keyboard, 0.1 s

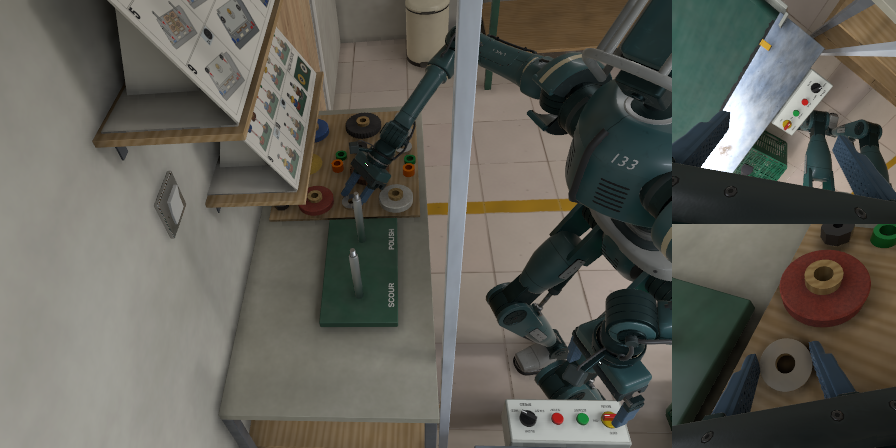R -85 1080 1072, -61 71 -35, -49 0 87, 53. L 320 894 413, 0 100 0, -31 0 95, 110. Base. Camera 1906, -9 74 67, 99 12 0

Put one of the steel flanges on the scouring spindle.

R> d1 r12 s2 x10
